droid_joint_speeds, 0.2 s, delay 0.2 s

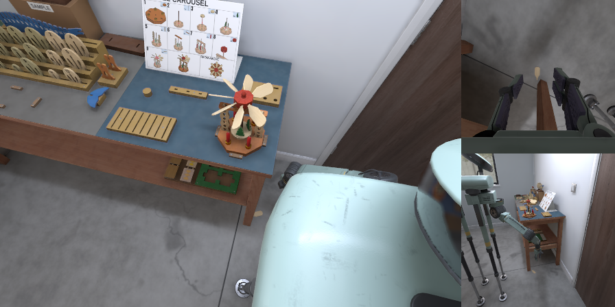R joints 42 62 -133 85 -123 50 129, 602 44 346, 0 0 -100, -88 -48 0, 56. Torso joints 609. Base. Camera 81 222 1541, 50 11 -86, 23 -97 0

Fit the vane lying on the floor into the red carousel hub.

[-0.04, -0.08, 0.00, -0.14, 0.00, -0.06, -0.05, 0.54, 0.000, 0.000, 0.000, 0.00]
